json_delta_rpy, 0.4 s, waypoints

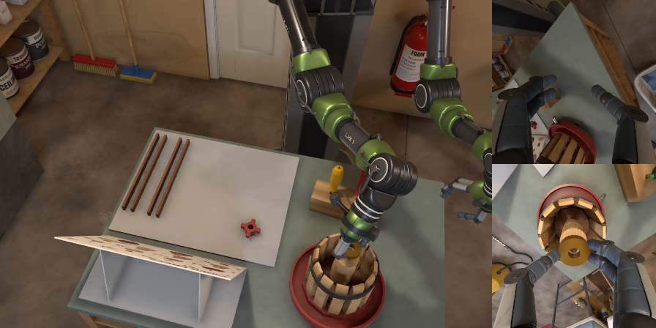R 768 -80 257, -3 4 -100, -64 76 5, 38, tips 0 -28 145, 12 27 146, -12 27 146. L 589 253 145, -37 -27 -89, 73 50 -46, 52, tips 0 35 146, 12 -34 146, -12 -34 147. Base. Camera 1263 -337 1233, -60 2 -80, 3 100 0

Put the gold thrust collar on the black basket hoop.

{"right": {"position": {"x": -0.6, "y": 0.0, "z": -23.6}, "grip": 0.18, "thumb": {"thumb_x": 0.0, "thumb_y": 15.1, "thumb_z": -4.4}, "index": {"index_x": 0.0, "index_y": -12.6, "index_z": -3.1}, "middle": {"middle_x": 0.0, "middle_y": -11.5, "middle_z": -3.1}}, "left": {"position": {"x": 0.0, "y": 0.2, "z": -0.1}, "thumb": {"thumb_x": 0.0, "thumb_y": 0.5, "thumb_z": -0.2}, "index": {"index_x": 0.0, "index_y": -0.3, "index_z": 0.0}, "middle": {"middle_x": 0.0, "middle_y": 0.2, "middle_z": 0.3}}, "base": {"forward": 0.0, "left": 0.1, "turn_left": 0.0}}
